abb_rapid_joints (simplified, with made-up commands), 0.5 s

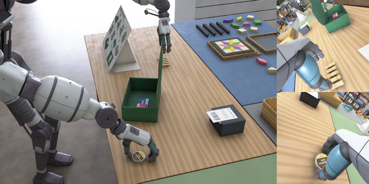R joints 101 64 -118 80 71 -23 33, 759 -537 20, 0 0 -100, 100 2 0, 66, tips 21 16 153, 30 101 155, 6 103 154. L joints 100 49 -103 75 126 -47 -62, 786 265 108, 1 -3 -100, -34 94 -3, 82, tips 22 -7 154, 30 -109 155, 6 -109 155. Torso joints 523. Base. Camera 916 -1383 941, -14 80 -58, 99 15 -4
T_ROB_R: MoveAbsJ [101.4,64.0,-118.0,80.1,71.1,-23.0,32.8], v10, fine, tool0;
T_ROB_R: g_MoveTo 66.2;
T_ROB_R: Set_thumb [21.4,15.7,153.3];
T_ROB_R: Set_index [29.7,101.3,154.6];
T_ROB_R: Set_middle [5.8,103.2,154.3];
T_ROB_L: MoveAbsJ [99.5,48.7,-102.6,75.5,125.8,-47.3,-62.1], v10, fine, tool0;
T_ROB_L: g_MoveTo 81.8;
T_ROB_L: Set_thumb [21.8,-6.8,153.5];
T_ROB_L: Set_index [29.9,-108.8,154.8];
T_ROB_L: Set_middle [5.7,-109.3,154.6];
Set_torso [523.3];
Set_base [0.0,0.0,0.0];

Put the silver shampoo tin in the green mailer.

T_ROB_R: MoveAbsJ [101.5,64.1,-118.0,80.1,71.7,-23.3,32.1], v10, fine, tool0;
T_ROB_R: g_MoveTo 61.3;
T_ROB_R: Set_thumb [21.3,18.1,153.2];
T_ROB_R: Set_index [29.7,96.5,154.4];
T_ROB_R: Set_middle [5.8,98.7,154.3];
T_ROB_L: MoveAbsJ [99.6,48.6,-102.6,75.4,125.7,-47.4,-62.0], v10, fine, tool0;
T_ROB_L: g_MoveTo 81.9;
T_ROB_L: Set_thumb [21.8,-6.7,153.5];
T_ROB_L: Set_index [29.9,-108.9,154.8];
T_ROB_L: Set_middle [5.7,-109.5,154.7];
Set_base [-0.1,0.0,0.0];
